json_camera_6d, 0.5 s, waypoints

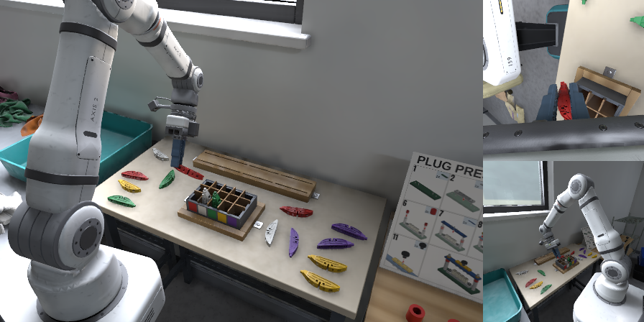R -174 4 937, -14 99 5, 14 -3 99, 16. Base. Camera 688, 0 -82 -57
{"arm": {"position": [-0.174, 0.004, 0.937], "rotation": [-0.981, -0.143, 0.133, 0.139, -0.028, 0.990], "gripper": 0.016}, "base": [0.000, 0.000, 0.000]}

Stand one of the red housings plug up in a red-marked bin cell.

{"arm": {"position": [-0.153, -0.008, 0.903], "rotation": [-0.826, -0.246, -0.507, -0.516, -0.033, 0.856], "gripper": 0.010}, "base": [0.000, 0.000, 0.000]}
